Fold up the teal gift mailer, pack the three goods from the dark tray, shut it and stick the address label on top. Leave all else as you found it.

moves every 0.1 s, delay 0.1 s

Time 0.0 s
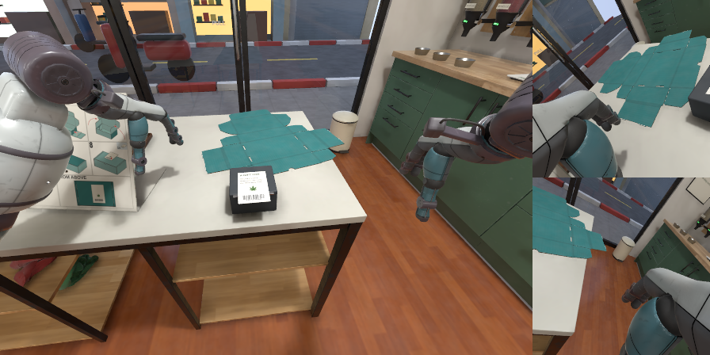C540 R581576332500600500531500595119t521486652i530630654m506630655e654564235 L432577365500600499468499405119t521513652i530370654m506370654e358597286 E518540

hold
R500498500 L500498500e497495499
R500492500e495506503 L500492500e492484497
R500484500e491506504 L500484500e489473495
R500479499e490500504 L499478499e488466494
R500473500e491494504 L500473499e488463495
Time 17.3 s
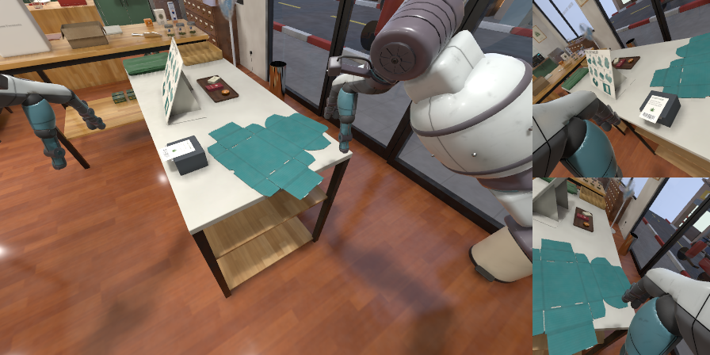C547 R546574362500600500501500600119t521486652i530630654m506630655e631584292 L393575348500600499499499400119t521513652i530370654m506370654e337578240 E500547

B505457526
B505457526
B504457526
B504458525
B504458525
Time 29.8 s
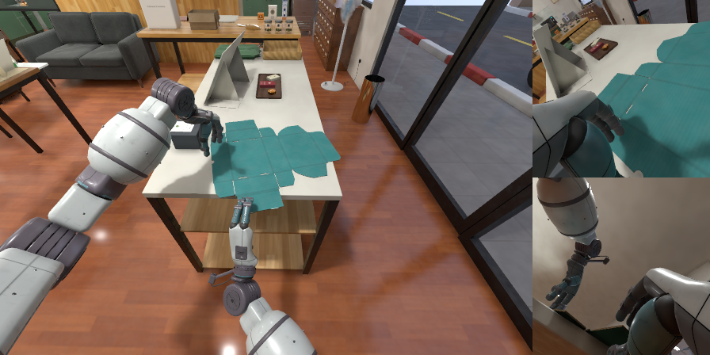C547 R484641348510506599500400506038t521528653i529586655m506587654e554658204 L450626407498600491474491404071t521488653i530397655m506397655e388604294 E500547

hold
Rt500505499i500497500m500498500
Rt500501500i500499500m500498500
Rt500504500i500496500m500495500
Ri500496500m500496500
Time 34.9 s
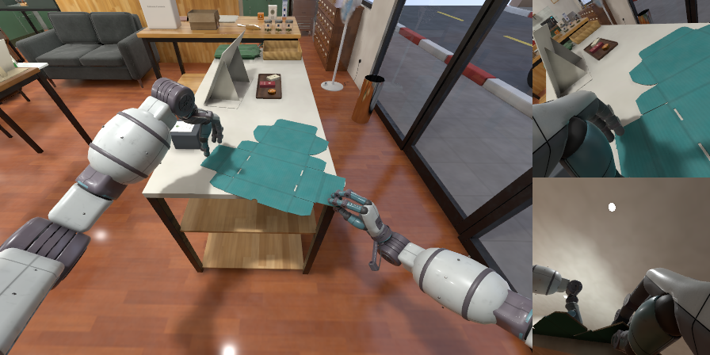C547 R557641354419507558494400504000t521547653i529564654m505565654e647608239 L450626407498600491474491404071t521488653i530397655m506397655e388604294 E500547

R501500501500492500500
R500499501500493500500i501482492
R500499501500495500500
R500501500499497500500i503481491
R500500500
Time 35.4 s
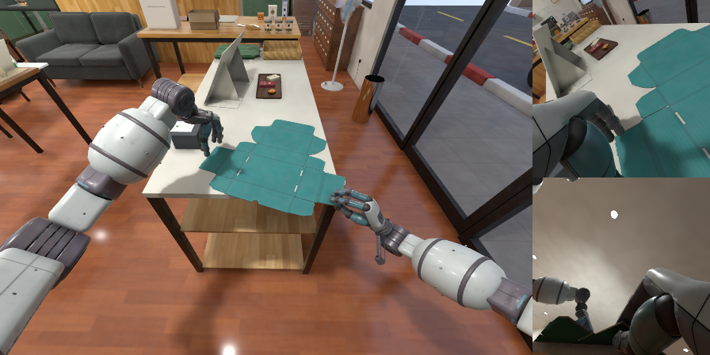C547 R558641354412507547494400503000t519547652i525564654m505564654e645608245 L450626407498600491474491404071t521488653i530397655m506397655e388604294 E500547

hold
hold
L508507514500503500500
L515516527500506500500
L515525527500506500500
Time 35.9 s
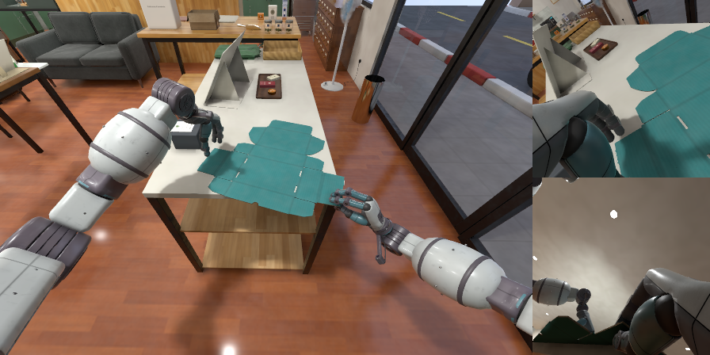C547 R558641355412507546494400503000t519547652i526564654m505565654e646607245 L451627409498600492472491404070t521488653i530397655m506397655e390604296 E500547

L509529517500504500500
L503523507501502500500
L499514501
L499510499
L499509498
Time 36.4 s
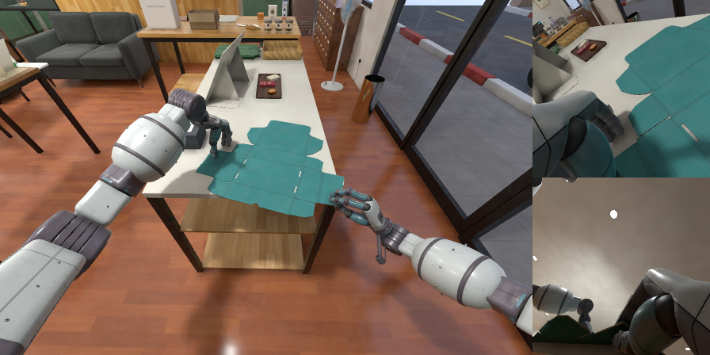C547 R558641354412507546494400503000t519547652i526564654m505565654e645607245 L455638417497600491466491406070t521488653i530397655m506397655e397605299 E500547

L498507495
L496507490
R499501501500499500500 L494506486499498500500m500499500
R499500501500497500500 L491506484498497501500i500504500
R499500501500496500500 L488506481498495501500
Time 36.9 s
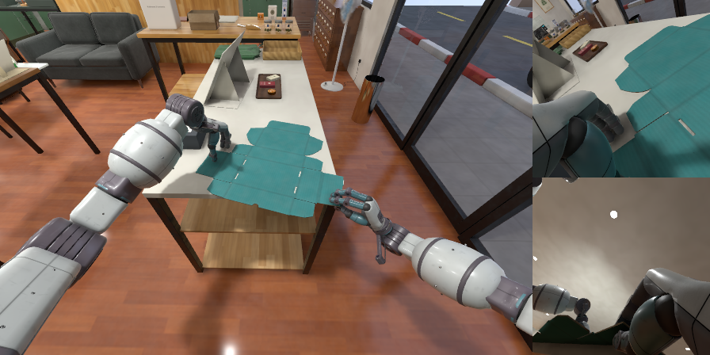C547 R558641355411507546494400503000t519547652i526564654m505565654e645608245 L454639414498600494467493406072t521488653i530394654m506397654e394607295 E500547

R499501502500495500500 L486506477498494501500i500505500
R498501502500495500500 L484506473497493501500m500501500
R497500502500494500500 L483506471497493501500i500504500
R497500502500494499500 L482506469497492500500i500504500
R496501502499493500500 L482506468497491500500m500502500
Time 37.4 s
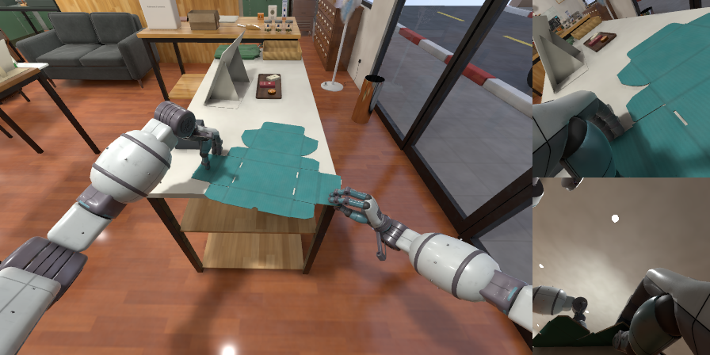C547 R557641355408507539494400502000t519547652i526564654m505565654e644608249 L447639402499600494477494403072t521488653i530396654m506396654e385611286 E500547

R495501503500494500500 L483506468497492501500
R495501503500494500500 L484506469497492501500e481502478
R495500503500494500500e496498513 L486506471497493501500e482501479
R495500503500495499500 L487506473497493501500i499503501e485501481
R495500503500496499500 L489506478497494501500
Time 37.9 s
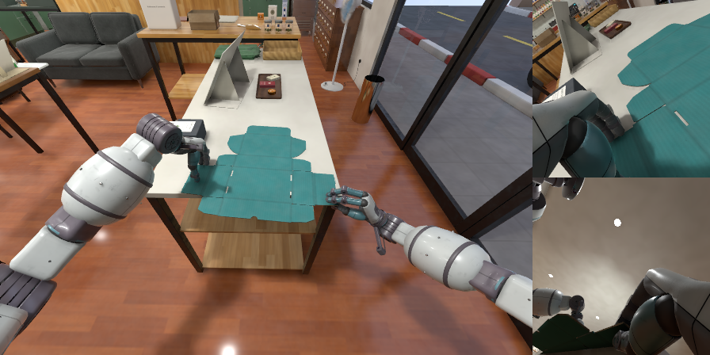C547 R555641355404507529494400502000t519547652i526564654m505565654e641608255 L439639387500600494491494401070t521488653i530397654m506397654e375613273 E500547

R496501503499497500500 L491506482497495500500m499501501
R497501502 L494507489i500503500
R498501501500499500500
Li500502500
hold
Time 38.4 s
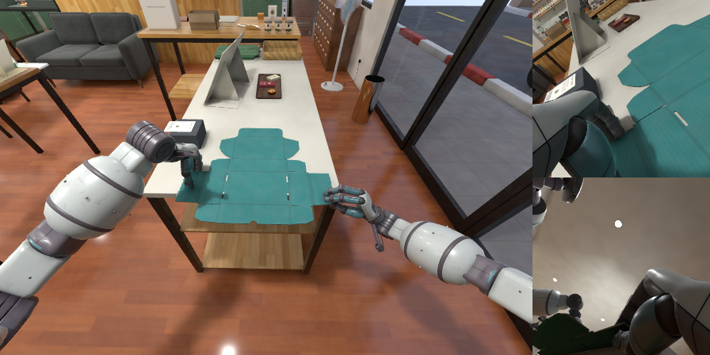C547 R553641356403507524494400502000t519547652i526564654m505565654e639608258 L436639380501600494497494400070t521488653i530398655m505397655e371613267 E500547

Rt504520492i503484493m501494497
Rt501507498i501495498m500498499 Li500501500m500500501
Rt499500500i499500500m500501500
Rt499500500i497501500
Rt500499500m500501500
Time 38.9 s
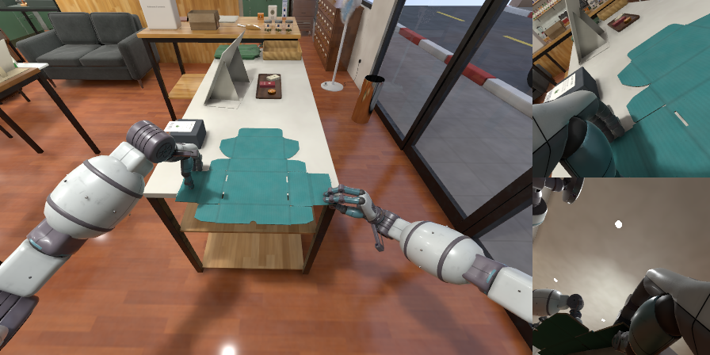C547 R553641356403507524493400502000t519545653i527565654m505566654e639608258 L436639380500600494497494400070t521488653i530398655m505397655e371613267 E500547

Ri499501500m500501500
Rt500498499i499503499m500503499 Li500501499m501499500
Rt501494500i500510500m500508500 Li500500499
Rt502489500i502513500m500512500
Rt502491501i503511501m500510501 Li499500500
Rt501496500i503506500
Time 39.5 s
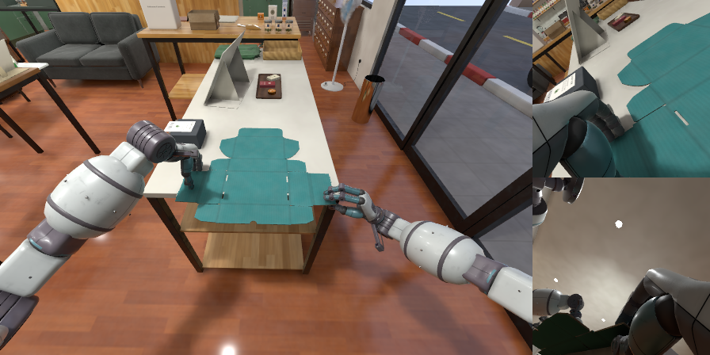C547 R553641356403507524493400502016t520539653i526575654m505574654e639608258 L436639380500600493497493400070t521488653i530397654m506397654e371613267 E500547

Rt501501500i502502500 Lm500500501
Rt500501500m500502500 L500505499i499500501
R503501500t500499500i501502500 L501498500m499500501
R508502498m501502500 L503490501
R523502493t500496500i500504500m501504500 L506484501
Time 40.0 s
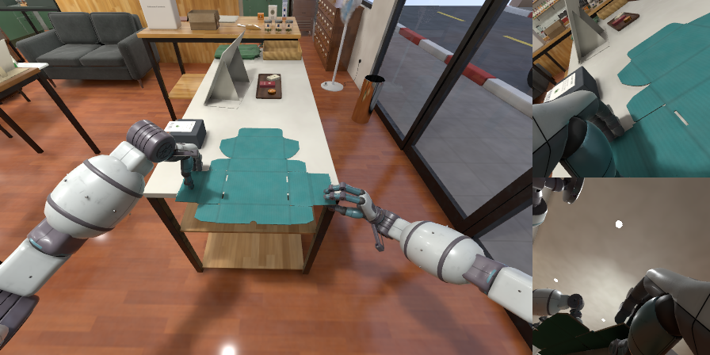C547 R554641356403507524493400502025t521535653i529581654m505581655e640608258 L436639380500600493498493400071t521488653i529397655m506396655e371613268 E500547

R535500489499501500500t500498500i500502500m500502500 L510483499t500499500i501501500m500501500
R532493492495505497500t500496500i500504500m500504500 L519489495501500500500t500498500
R519486497491508495500t500499500i500502500m500502500 L527495492t500494500i501504500m501503500
R509481502488511494500t500496500i500504500m500504500 L530498490501500500500t500500499i500500499m500501500
R505481504486512493500t500498500i500501500m500502500 L530498491502500500500t500496500i500503500m500502500
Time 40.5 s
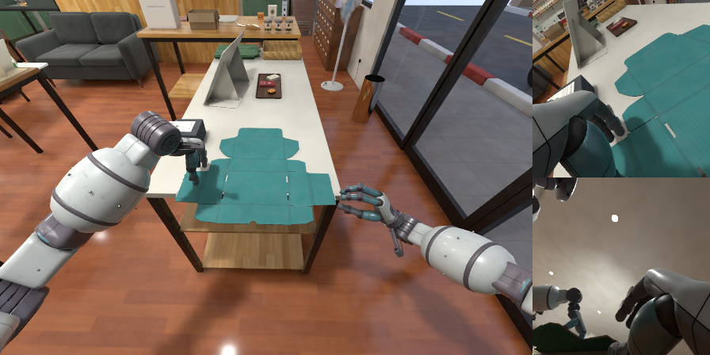C547 R566639353405512529490401509034t521531653i530585654m506585655e648601250 L444633378500600493498493400067t522486654i530398655m506398655e374613271 E500547

R503480506486512492500t501496500i500503500m500504500 L531498490502501500500t500501500i500499500
R502480507486512492500t501498500i500501500m500501500 L531498490502501501500t500499500i500501500
R500482511486512492500t500496500i500504500m500503500 L531498490
R497484515485512492500t500498500i500502500m500501500 L531498490502500500500t500499500i500501500m500501500e514506508
R495484517485512492500t500496500i500504500m500504499 L531498491i500501500e514506507
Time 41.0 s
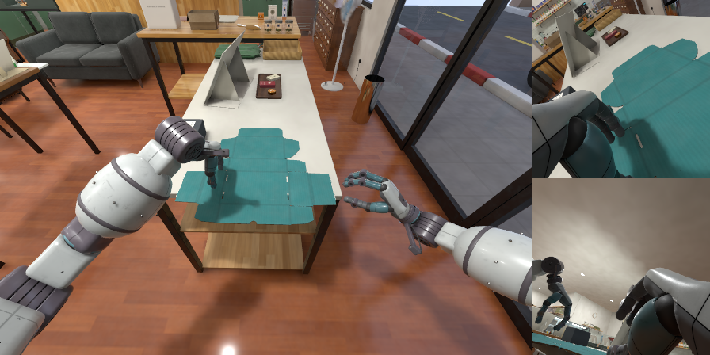C547 R568630357416533542482409536042t521527653i530589654m506589655e660585239 L459631373500600496497496400064t522484653i530400654m506399655e382618275 E500547

R495484518485511491500t500499500i500501500m500502499 L530498491502500500500t500499500i500502500m500502499
R496483519485511491500t500496500i500504500m500504500 L531498491t500497500i500502500
R495484519485511492500t500498500i500502500m500502500 L531498490502501500500t500499500i500501500m500502500
R494486520484511493500t500495500i500504500m500504500 L532497490t500498500i500501500m500501500
R491489521484510493500t500498500i500501500m500501500 L531498490502500500500t500495500i500504500m500502500
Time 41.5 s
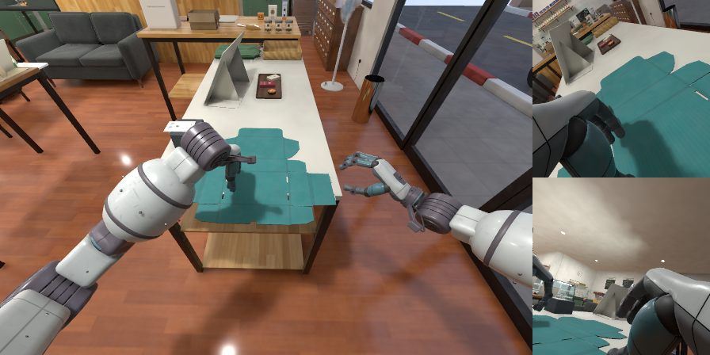C547 R566623367431557545479425563051t521523653i530594654m506594654e665575237 L476630368500600500497500400060t522482653i530402654m506402654e391622278 E500547

R489492522483509494500t500496500i500504500m500504500 L531498491502500500500t500499500i500501500m500501500
R487495523482508495500t500499500i500502500m500502500 L531498491t500496500i500503500m500502500e519505508
R487497524482508496500t500496500i500505500m500505500e488514524 L530500491501501500500t500501500i500499500m500501500e518504508
R487498524481507497500t500498500i500501500m500501500e486515527 L528503493
R487498523481506498500t500495500i500504500m500504500e485511531 L525509496i500499500
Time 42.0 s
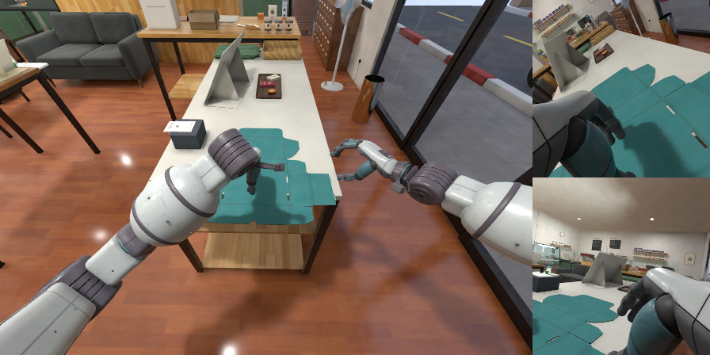C547 R561621377443575534485450586059t521519653i530598654m506598654e662578245 L492629363500600503496503400054t522478653i530405655m506404654e402625282 E500547

R488497524481505499500t500498500i500501500m500501500 L523514500499500500500
R488499522480504500500t500496500i500504500m500504500 L521518501498500500500
R490499522480503500500t500499500i500501500m500501500 L518518501498500500500
R490499521481502501500t501496500i500504500m500504500 L511515500
R491499520481502502500t501499500i500501500m500501500 L504513500
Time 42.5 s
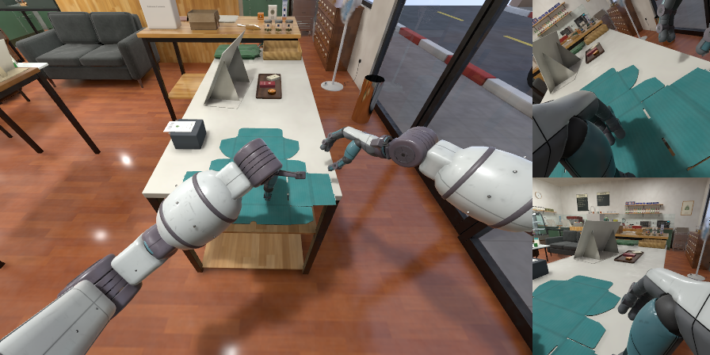C547 R555621388445583509492484598068t521514653i530602654m506602654e653581263 L503636362499600501496501400056t522480653i530404655m506404654e411628284 E500547

R491499519481501502500t500496500i500504500m500504500 L500512500500500499500
R492500518482501504500t500499500i500501500m500501500 L499511500501500499500
R496504518485501509500t500497500i500503500m500503500 L499512498506500500500
R500508518488502513500t500499500i500501500m500501500 L499512497511500500500
R501509518490502515500t500497500i500503500m500503500 L499512496516500500500e483508480
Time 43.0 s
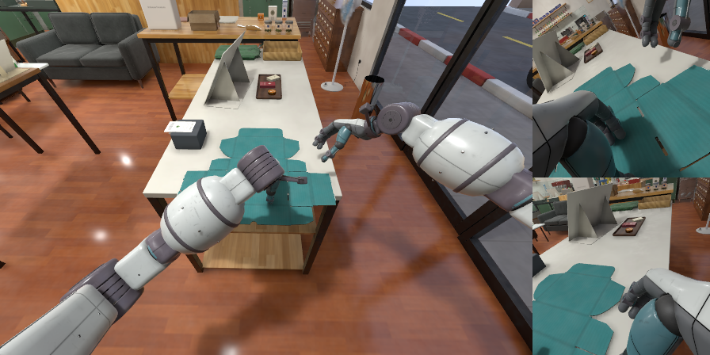C547 R551620396440579485494514599074t521511653i530605654m506605654e643583279 L505639363501600502496502400056t522481653i530404654m506404654e411630282 E500547

R500508517491502516500t500499500i500501500m500501500 L499512496518500500500e482509477
R499510517490502516500t500497500i500503500m500503500 L499512496519500500500m500499501e483510475
R499510517490503516500t500499500i500501500m500501500 L499512497520499500500e485510473
R499510517490503516500t500497500i500502500m500502500 L499512498521499500500
R499510516490503516500t500499500 L499512499520500500500i500498501m500498501
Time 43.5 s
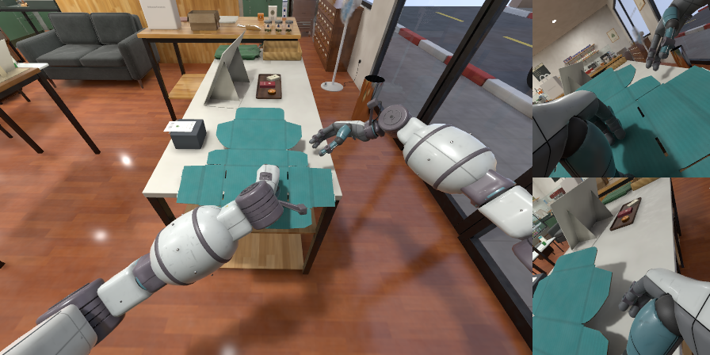C547 R550623405419552474490531594080t521508653i530608654m506609654e634591285 L505639361502594535497535406056t521481653i530405654m506405654e403633271 E500547

R498511516490502516500t500497500i500502500m500502500 L499512499519500500500
R498511515490502515500i500502500 L499512501517500500500t501498501
R498508512493502511500e484507509 L499511503513500500500
R499505508496502507500 L499510504508500501500t501498500i500497500
Lm500497501
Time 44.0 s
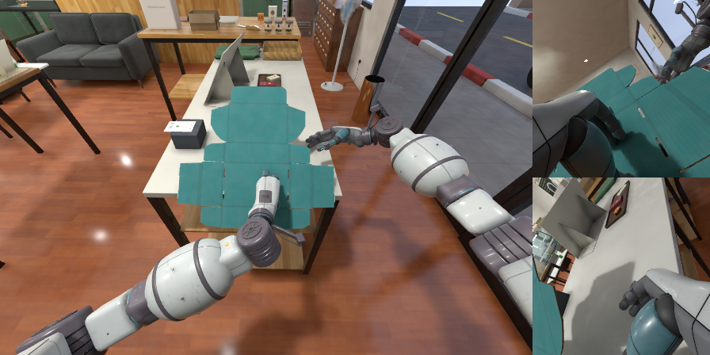C547 R549626411408524471483543589085t521505653i530611655m506610654e623598291 L505639359504579562497562422056t521481654i530405655m506404654e398638259 E500547

hold
hold
Li501497500
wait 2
R500503503
R500504504 Lt500498501
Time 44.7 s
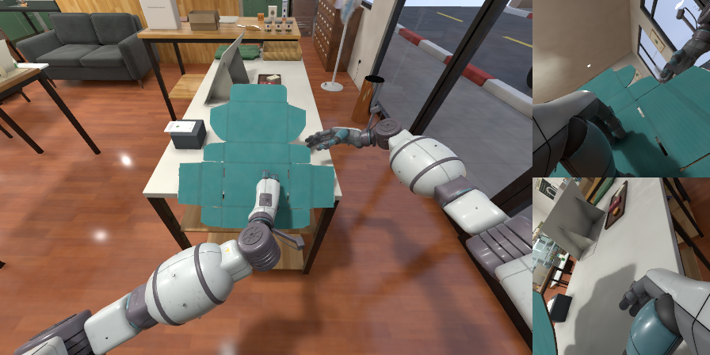C547 R549626412407522471483544588085t521505653i530611654m506610654e622599291 L505640359503577564496564423057t521480653i530403655m506404654e398638258 E500547

Li500500501
Li499500500
hold
Lt501498500
R497503502
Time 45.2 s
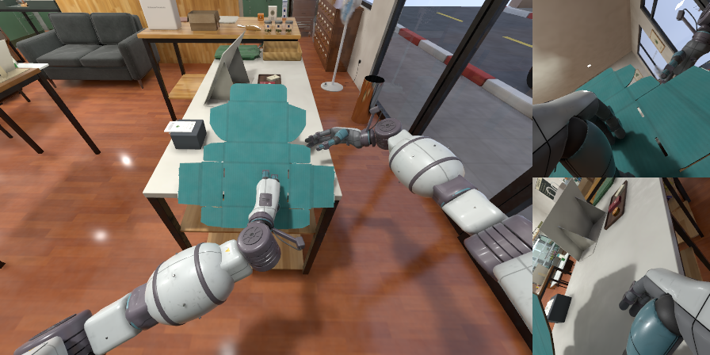C547 R549626412407522471483544588085t521505653i530611654m506610654e621599292 L505640359503577564497564423057t521480654i530403655m506404654e398638258 E500547

R479504501
R459504500 Li500501500
R447504499e487507506 Lt501498499
R447504499e487505507
R447505498e485506507
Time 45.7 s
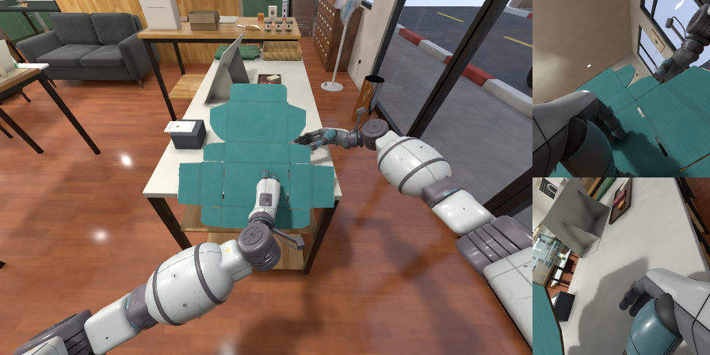C547 R535627412407522471483544588085t521505653i530611654m506610654e618601293 L505640359503577564496564423057t521480654i530403655m506404654e398638258 E500547

R450505499e484506507 Lt501498500
R457502498 Li500502500
R468501498 L499508508499499500500
R483501500501501499500 L499507509492499500500e502496512
R495503503503502498500 L499507511484500501500e504493521
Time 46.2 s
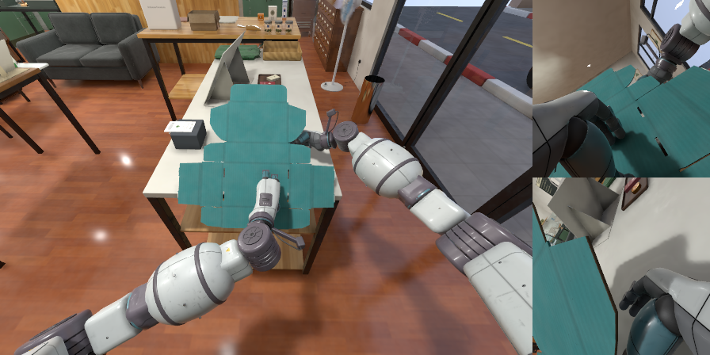C547 R511628410407522471483544588085t521505653i530611654m506610654e611604296 L505640359503577564497564423057t521481653i530403655m506404654e399638258 E500547

R501503504504502497500 L499507512480500501500e507492524
R501503503505502497500 L499508511479500501500t502497501m500497501e510492524
R500503501508501497500 L499509511478500501500e512492525
R499504499511500496500t502496500 L499510510477500501500e514492525
R499505496512500496500t503494500 L499511509478499501500t501498500e516492524
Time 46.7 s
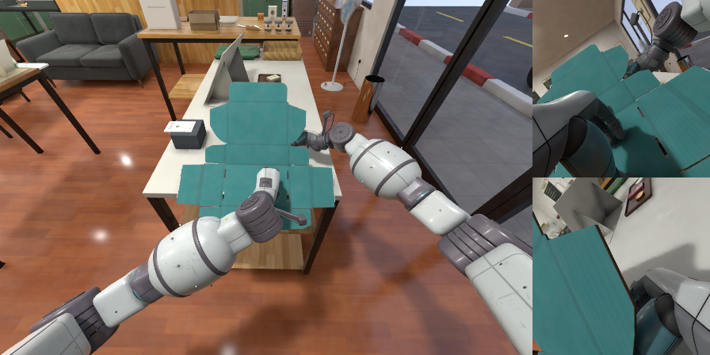C547 R510628411407527476487538592082t519509653i530611654m506610654e612604295 L505639361502591541496542409055t522480653i530404654m506405654e402634270 E500547

R500506495512502496500 L500512508478500502500
R501507493512504497500t503493499 L499512507479500502500i500500501m500495501
R501505492512505497500 L499512506481500502500
R500502492510504499500t503493499 L499512504487500501500t500499499
R500499493508502500500 L500512502492500501500m500497501
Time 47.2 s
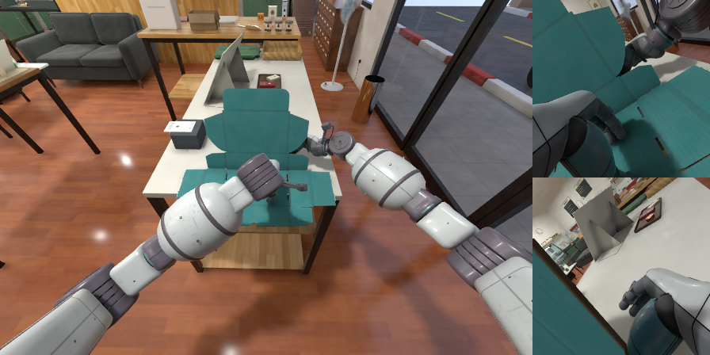C547 R511631408409538486492516598084t521507653i530611654m506610654e616608288 L505639363501600507496507400055t522479654i530404655m506403654e410630281 E500547

R500499494505501501500 L499512500
R500499498503500501500t502494500 Lm500499501
R501506513497497502500 Lt500500501
R501512529492493503500 Lm500500501
R501514533495489505500t500498500 Lm500501501
